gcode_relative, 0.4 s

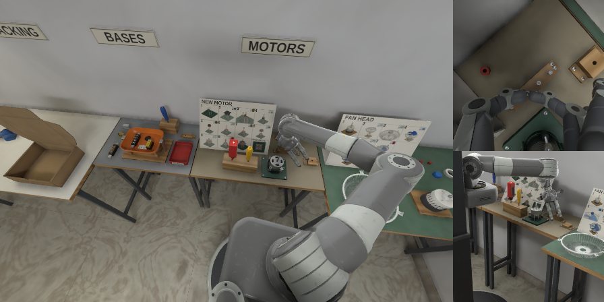R 679 -16 46, 26 -19 -95, -60 -80 0, 2, tips 0 -15 158, 30 122 159, 0 10 160, -30 121 161. Base. Camera 9 175 911, 54 14 -83, 26 -97 0

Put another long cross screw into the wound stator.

G91 G1 X-0.2 Y0.1 Z25.0 A0.0 B0.0 C0.0 S0.0
M100 (thumb) 0.0 2.7 -0.7
M100 (index) 0.0 -8.3 6.3
M100 (middle) 0.0 -3.3 -1.8
M100 (ring) 0.0 -8.1 5.4
